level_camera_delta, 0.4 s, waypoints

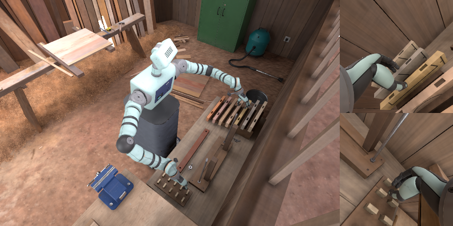R 78 1189 394, 0 100 0, 80 0 -60, 13, tips 13 28 103, 18 52 104, 4 55 105. L 555 1067 948, 9 99 -6, -80 11 60, 39, tips 13 -13 104, 18 -65 106, 4 -65 105. Base. Camera 1286, 0 77 64, 100 0 0

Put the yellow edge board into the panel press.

R501526500500500500509t499494502i500505501m500502500 L528547508499500499501t500501500i500500500 B500500500
